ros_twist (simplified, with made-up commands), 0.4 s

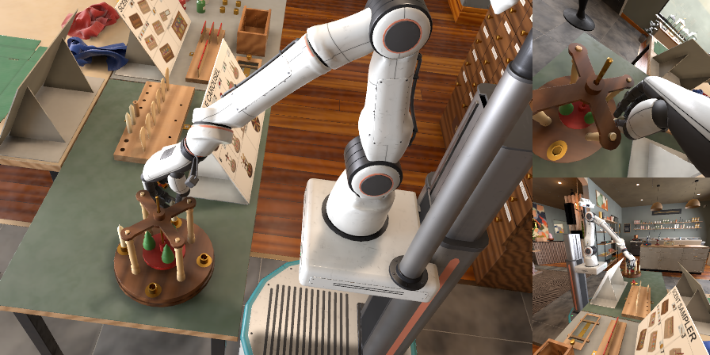R 515 43 119, -14 2 -99, 98 -14 -14, 1, tips 23 57 176, 32 80 175, 6 78 172, -14 57 94, -30 56 85. Base. Camera 286 770 1059, 1 -68 -74, -99 -10 9

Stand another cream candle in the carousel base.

twist: {linear: {x: -0.001, y: 0.000, z: 0.002}, angular: {x: 0.00, y: 0.00, z: 0.00}}
gripper: {position: 0.004}
thumb: {thumb_x: 0.002, thumb_y: -0.028, thumb_z: 0.008}
index: {index_x: 0.001, index_y: 0.012, index_z: 0.004}
middle: {middle_x: -0.001, middle_y: 0.013, middle_z: 0.005}
ring: {ring_x: 0.000, ring_y: 0.000, ring_z: 0.000}
little: {little_x: 0.000, little_y: 0.000, little_z: 0.000}
cmd_vel: {linear: {x: 0.000, y: 0.000}, angular: {z: 0.000}}
